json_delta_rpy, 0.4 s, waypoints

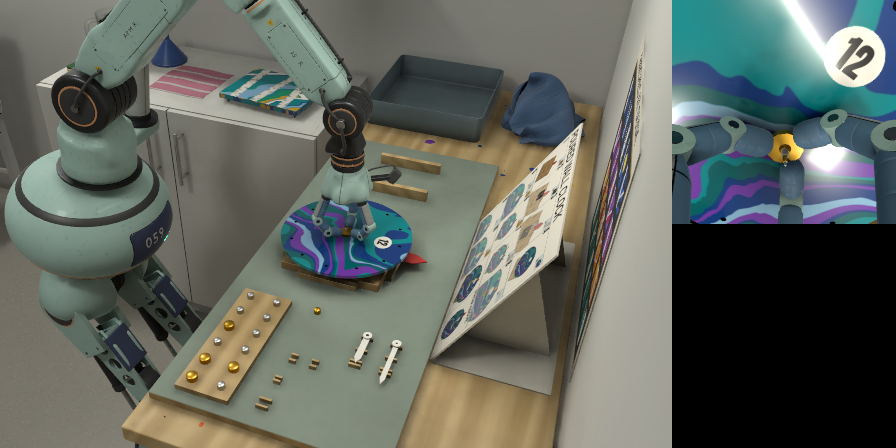R 470 33 57, 1 0 -100, 6 -100 0, 20, tips 0 -17 131, 18 5 133, -12 14 132. Base. Camera 820 -978 836, -28 77 -58, 93 36 2

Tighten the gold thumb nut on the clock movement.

{"arm": {"position": {"x": -0.2, "y": 1.1, "z": -1.0}, "rotation": {"roll": 0.0, "pitch": 0.0, "yaw": -12.6}, "grip": 0.03, "thumb": {"thumb_x": 0.0, "thumb_y": 9.5, "thumb_z": -6.0}, "index": {"index_x": -22.3, "index_y": -0.7, "index_z": -15.0}, "middle": {"middle_x": 10.9, "middle_y": -17.6, "middle_z": -12.4}}}
